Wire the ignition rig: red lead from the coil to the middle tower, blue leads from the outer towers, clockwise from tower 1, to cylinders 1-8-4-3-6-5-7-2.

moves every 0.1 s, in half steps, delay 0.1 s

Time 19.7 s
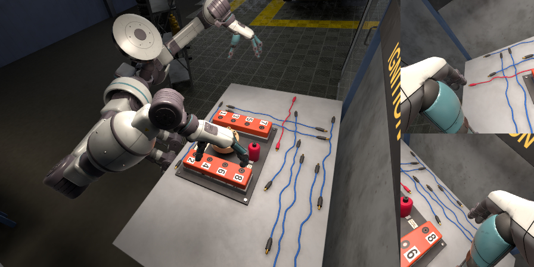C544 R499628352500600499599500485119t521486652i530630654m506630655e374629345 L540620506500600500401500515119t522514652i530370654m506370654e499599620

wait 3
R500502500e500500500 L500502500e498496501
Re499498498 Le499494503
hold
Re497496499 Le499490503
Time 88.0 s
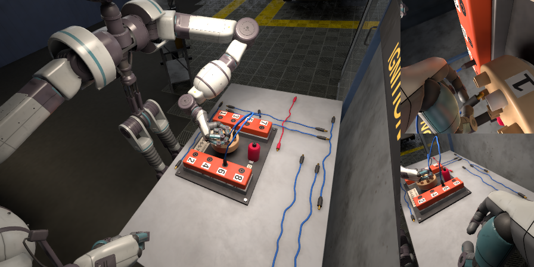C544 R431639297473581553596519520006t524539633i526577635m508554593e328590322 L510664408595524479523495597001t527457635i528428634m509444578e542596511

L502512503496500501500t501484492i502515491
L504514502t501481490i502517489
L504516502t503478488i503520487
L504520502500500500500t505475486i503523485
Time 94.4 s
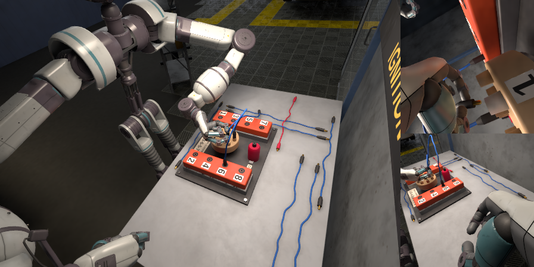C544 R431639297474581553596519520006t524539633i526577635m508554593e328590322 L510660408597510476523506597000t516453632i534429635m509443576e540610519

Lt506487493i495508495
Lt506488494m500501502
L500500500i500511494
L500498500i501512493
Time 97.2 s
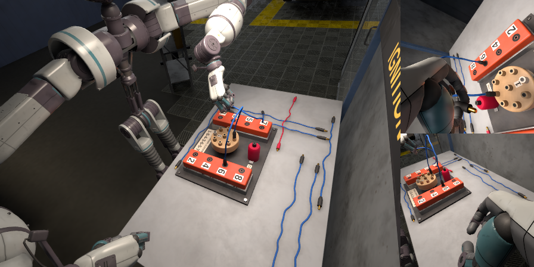C544 R431639297474581553596518520006t524539633i526577635m508554593e328590322 L515635428550587503517487598000t509451629i529432634m509444579e542559550

L529422574506468527500t518476485i504521484
L531426577505468526500
L533428581501468523500
L536430584500468522500e452488598
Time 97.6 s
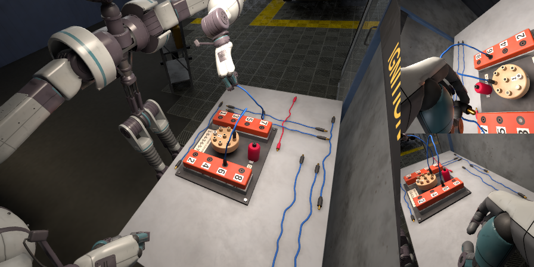C544 R431639297474581553596518520006t524539633i526577635m508554593e328590322 L519619443531594514498486599000t508451629i528432634m509444579e535551569

L537434586499466520500e448494596
L539436586498466518500t520475485e446504593
L539436586495468518500e442512590
L541438585495468518500
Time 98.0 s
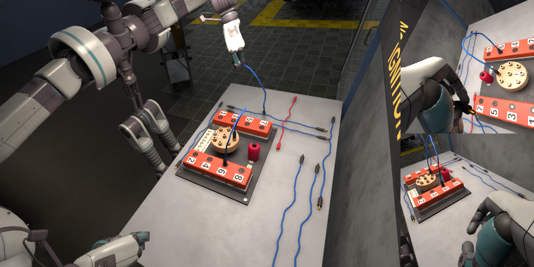C544 R431638297474581553596518520006t524539633i526577635m508554593e328590322 L526605461513598516477487596000t508451629i528432634m509444579e524550589

L545436573494470516500
L548434559494470513500
L550440537493472512500
L550444511493474512500t521475484i504520485
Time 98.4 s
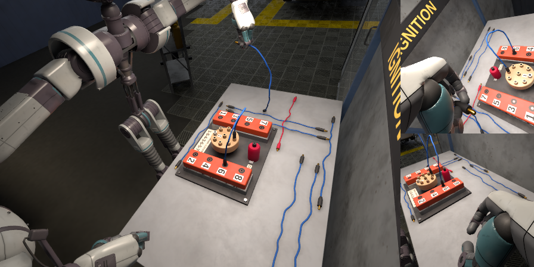C544 R431638297474581553596518520006t524539633i526577635m508554593e328590322 L534592475499599512459489590000t508451629i528432634m509444579e514554603

L550452482492476510500
L549458458491478508500t521478486i503518487m500500499e523472466
L550468437490478507500t521481489i503514490m500499498e533464448
L548474419490480507500t520482490i502513491e539462439
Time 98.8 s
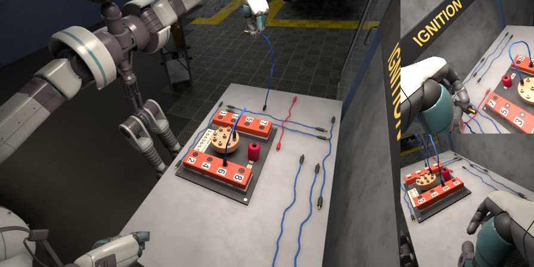C544 R431639297473581553596519520006t524539633i526577635m508554593e328590322 L544582470490599504445491583000t509451630i529432634m509444578e515551601

L544482407489480505500t519479487i503517488m500500499
L543488401488482503500t515474484i505523485m500501501
L543490401487482502500t513472481i506526482
L543494401485482503500
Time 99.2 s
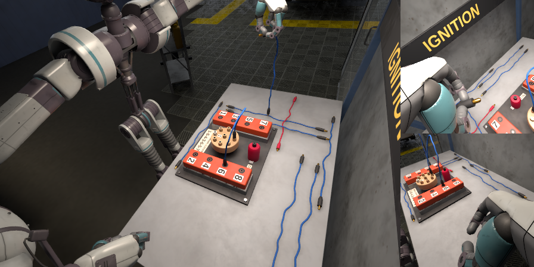C544 R431639297473581553596519520006t524539633i526577635m508554593e328590322 L553578450485599495434494575000t517454632i528428636m509444577e524544587

L539498403485482503500e533482426
L535508403488484503500e530484428
L527520406489488502500e528492429
L522534409489490502500e527502432
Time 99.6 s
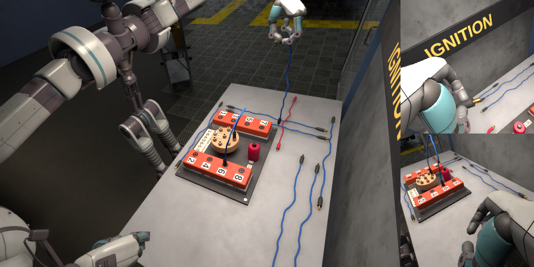C544 R431638297473581553596519520006t524539633i526577635m508554593e328590322 L561579429483597485426498567000t517454632i527427636m509444578e531541571

L514550415491492501500e526512438
L507562422493496500500e525518439
L497572426494498502500e522522443
L490584430e521528444
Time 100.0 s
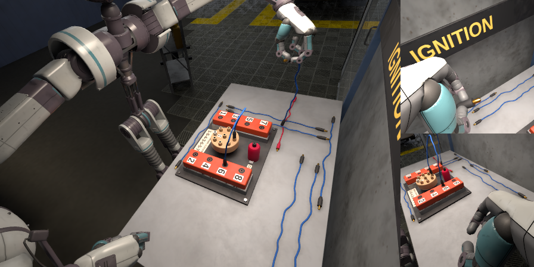C544 R431639297473581553596519520006t524539633i526577635m508554593e328590322 L563589411482596479423500564000t517454632i527427636m509444578e537542557

L484592432497500502500e521532444
L481590434497500502500e518532443
L480594437e518536440
L479592435497500499500e516538440
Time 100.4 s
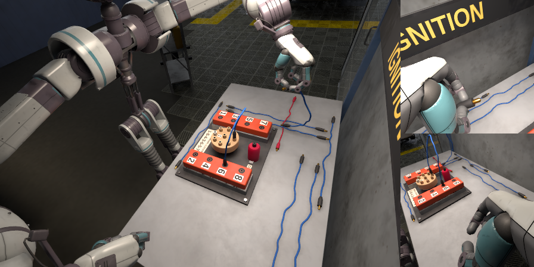C544 R431639297473581553596519520006t524539633i526577635m508554593e328590322 L560607397480595477423499564000t517454632i527427636m509444578e541548544

L479594438497500502500e515542438
L478592440e511544440
L478596445498500504500e510550441
L479596449t512472482e507552445
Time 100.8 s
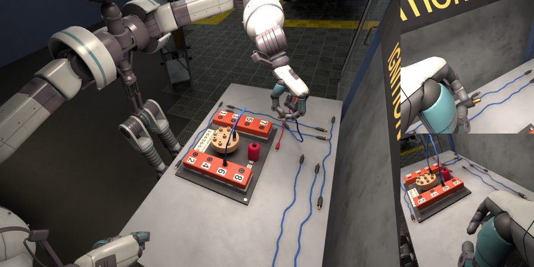C544 R431639297473581553596519520006t524539633i526577635m508554593e328590322 L555626384478595476423498564000t517454632i527427636m509444578e544556531

L481602460498500504500e506556453
L479604468499502506500e504560462
L480606477499502506500e501562468
L481608481497502507500e499564472
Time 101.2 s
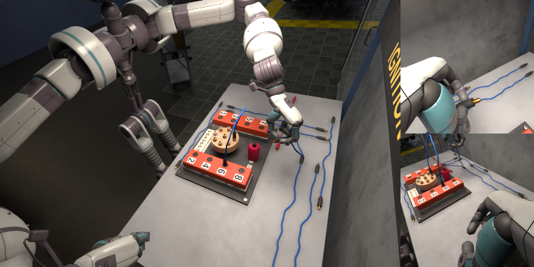C544 R431639297473581553596519520006t524539633i526577635m508554593e328590322 L551646376474593476424495565000t517454632i527427636m509444578e545567521

L483610485498504508500e496566476
L485610488498504508500e495566477
L489610486497504507500e494566476
L492608481497504507500e490568470
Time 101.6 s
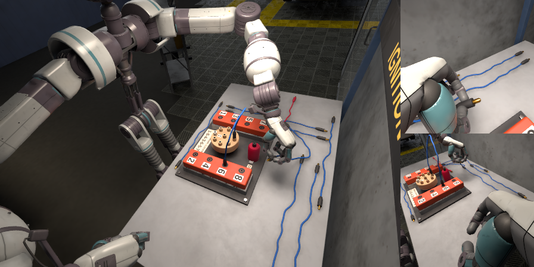C544 R431639297473581553596519520006t524539633i526577635m508554593e328590322 L547669373468592476426492567000t517454632i527427636m509444578e545580515

L498604475496504505500e490568466
L500594471493504504500e486562464
L503580475495502503500e485552467
L504558476497502502500e486540471
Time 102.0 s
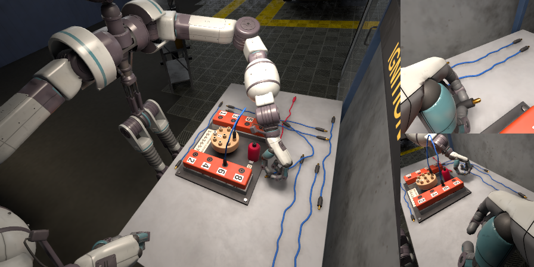C544 R431639297473581553596519520006t524539633i526577635m508554593e328590322 L546690367463589474429491569000t517454632i527427636m509444578e543594508

L503534486e491524482
Le497512495
L503498501497498499500t510475485i505523484
Lt509479487i504520487m500499498
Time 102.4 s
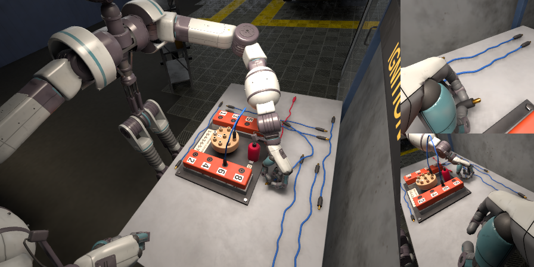C544 R431639297473581553596518520006t524539633i526577635m508554593e328590322 L547696365462589474429491570000t517454632i527427636m509444578e541599503

Lt509482490i504517490m500499497
Lt508486492i502513492m500499498
L500504500t508487494i502511494
L500510500m500500502
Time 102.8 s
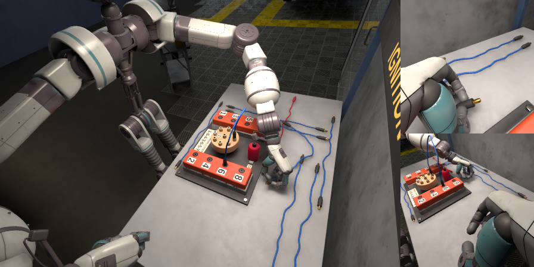C544 R431639297473581553596519520006t524539633i526577635m508554593e328590322 L547696365463589473429491570000t517454631i527427636m509443576e541600504

L500518500
L500522500
L500522500502500499500
L500518500
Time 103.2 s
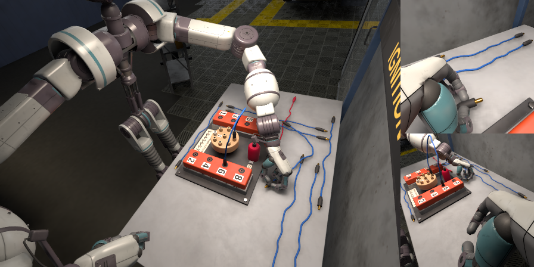C544 R431639297473581553596519520006t524539633i526577635m508554593e328590322 L547699365463589473429491570000t521455632i528427636m509443577e540602503

L499510498
L500506500t502486492i502512493m500501501
Lt502483490i502515491e501496497
Lt503480488i503518489
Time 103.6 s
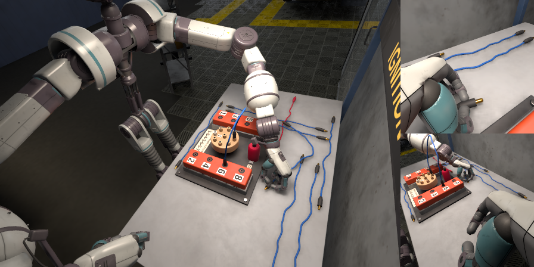C544 R431639297473581553596519520006t524539633i526577635m508554593e328590322 L547701365463589473429491570000t522455632i528427636m509444578e540603503

L500504500t504478487i504521488
Lt505474484i505524484
L502500499
hold
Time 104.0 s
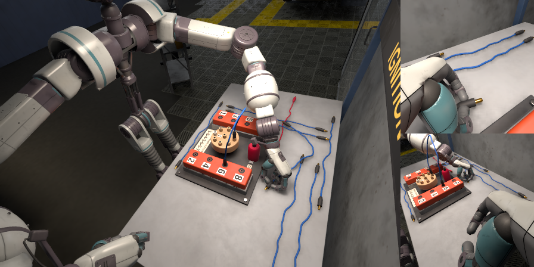C544 R431639297473581553596519520006t524539633i526577635m508554593e328590322 L547701365463589473429491570000t521455632i527427635m509444578e540602502

Li505525484
hold
Lt503480489i503519489
Lt501493497i501507497
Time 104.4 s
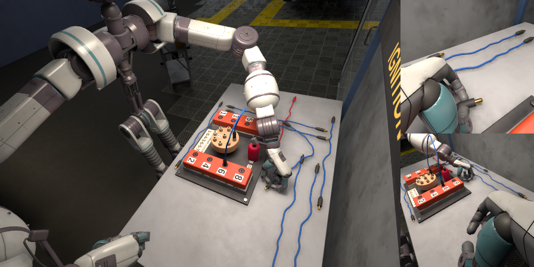C544 R431639297473581553596519520006t524539633i526577635m508554593e328590322 L547701365463589473429491570000t520454632i527427636m509444578e540602502

Lt501500500i501500500
L500502500t501501500i500499500
Lt501501500
Lt500501500i499499500
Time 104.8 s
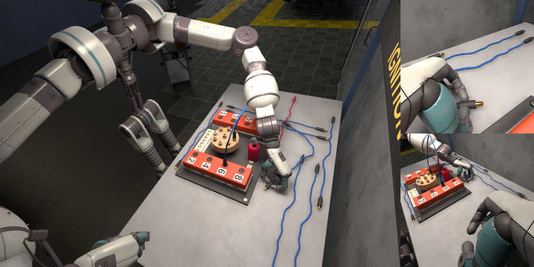C544 R431639297473581553596519520006t524539633i526577635m508554593e328590322 L547701365463589473429491570000t521456632i528425636m509444578e540602502

Lt500503500i499497500
Lt501508500i499493499m500501504
Lt503510501i499493499m500502508
Lt503506501i499496500m500501510
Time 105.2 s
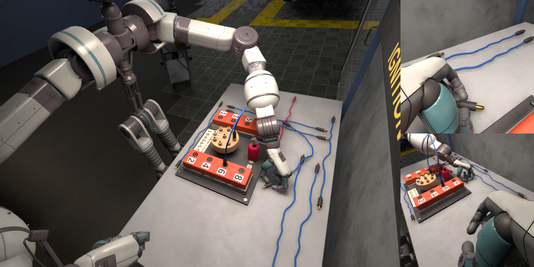C544 R431639297473581553596519520006t524539633i526577635m508554593e328590322 L547701365463589473429491570007t521460632i527421635m509445580e540602502

Li499500500m500501509
Lt501499500m500500506
Lm500500504
hold
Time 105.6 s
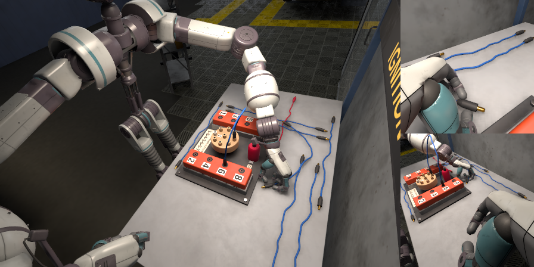C544 R431639297473581553596519520006t524539633i526577635m508554593e328590322 L547701365463589473429491569011t524464633i526419635m509446591e540602502

hold
L509486511t500499500i500502500
L519472521498502501500t500501500i500501500
L528466529t501494497i501507497m500500499
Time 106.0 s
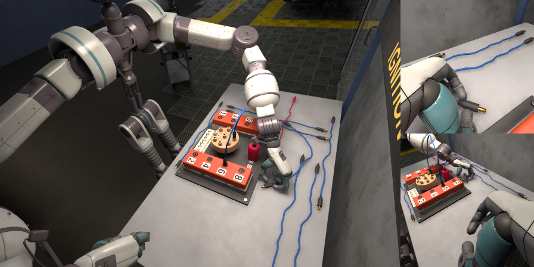C544 R431639297474581553596518520006t524539633i526577635m508554593e328590322 L548699366463589473429491569010t524464633i526420635m509446592e540602503

L530476531t502484494i503515493m500500496
L523486521t503476489i504522488
Lt499503503i499496503m500500502
Lt499510505i497489507
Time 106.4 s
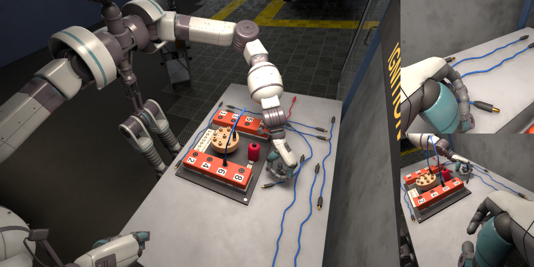C544 R431638297474581553596519520006t524539633i526577635m508554593e328590322 L553695371462589473429492570000t526450628i532435629m509446589e542598509

Li494488506
hold
L500500500499508498500e502488492
L501500497501518497500t500501500e500488486
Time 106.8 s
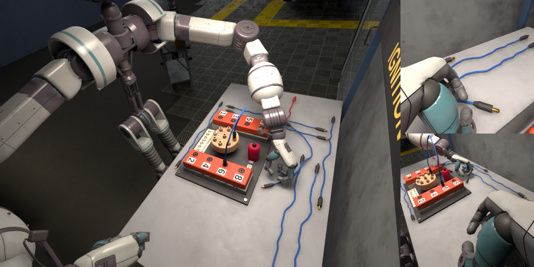C544 R431639297473581553596519520006t524539633i526577635m508554593e328590322 L553695371462589473430491571005t524460633i527423635m509446593e542598509

L502498496499528496500
L502498492499534496500
L503496491498536497500
L504492488496536498500
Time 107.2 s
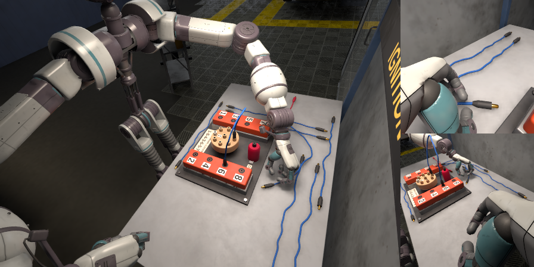C544 R431639297473581553596519520006t524539633i526577635m508554593e328590322 L553694370460590481445494583006t524461633i527422635m509446593e541598506

L505490490495536496500
L504494488495536496500
L505500490496532498500e482536469
L504508488496526501500e482530464
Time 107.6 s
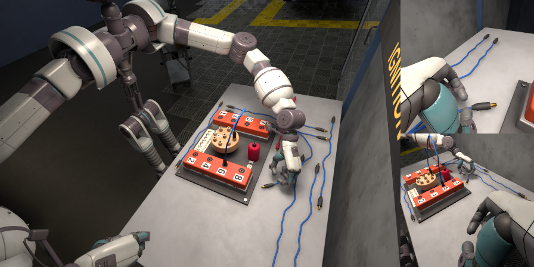C544 R431638297473581553596519520006t524539633i526577635m508554593e328590322 L554693368458590488468498595006t524461633i527422635m509446593e538608503

L506510487496520501500
L505512490497512499500
L504508495
L502502499500502500500
